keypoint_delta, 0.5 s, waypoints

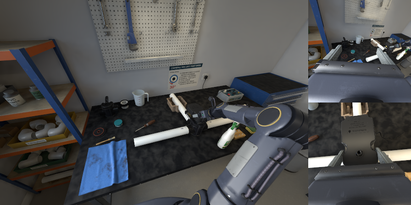R 345 556 581, -18 75 63, 97 1 26, 97. L -424 240 135, 27 19 95, 96 -10 -25, 110. Base. Camera 744, 0 60 80, 100 0 0

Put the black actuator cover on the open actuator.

R500514500510499502491499497 L500500500 B500500500
